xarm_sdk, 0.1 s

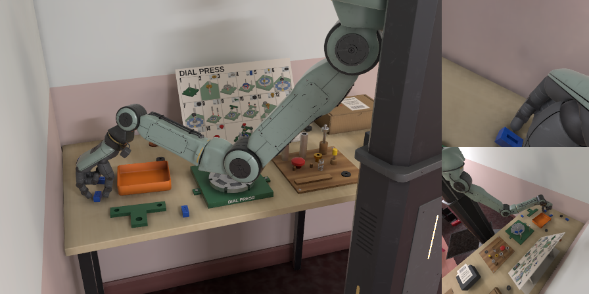R 604 463 803, 0 0 -100, 48 88 0, 15, tips 19 32 148, 20 80 150, 8 53 90, -13 48 80. Base. Camera -612 769 1588, 76 -46 -47, -52 -85 -1
arm.set_servo_cartesian([604.4, 463.3, 802.5, 179.9, -0.1, 151.2])
arm.set_gripper_position(113)
arm.move_thumb(19.3, 32.1, 148.3)
arm.move_index(20.4, 80.4, 149.7)
arm.move_middle(8.3, 52.6, 89.6)
arm.move_ring(-13.3, 48.1, 79.6)
base.move(0.0, 0.0, 0.0)

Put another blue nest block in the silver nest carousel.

arm.set_servo_cartesian([604.4, 463.4, 802.7, 179.9, -0.1, 151.2])
arm.set_gripper_position(76)
arm.move_thumb(19.3, 36.1, 148.3)
arm.move_index(20.4, 77.4, 149.7)
arm.move_middle(8.2, 52.6, 89.7)
arm.move_ring(-13.3, 48.1, 79.7)
base.move(0.2, 0.0, 0.0)
